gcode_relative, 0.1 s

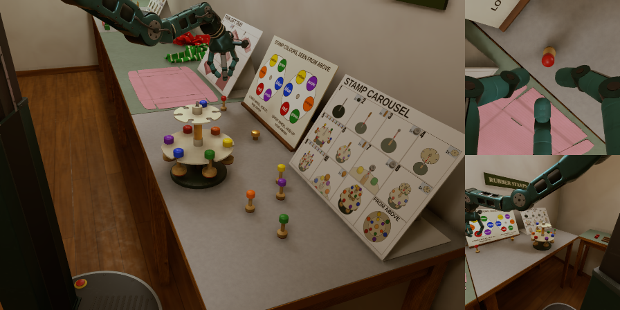R 478 496 1002, 10 6 -99, -82 -56 -12, 31, tips 0 -24 152, 21 12 152, -20 12 152. Base. Camera 452 -903 1451, 4 87 -49, 100 -3 2

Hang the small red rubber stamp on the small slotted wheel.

G91 G1 X0.1 Y0.1 Z-9.1 A0.0 B0.0 C0.0 S31.1
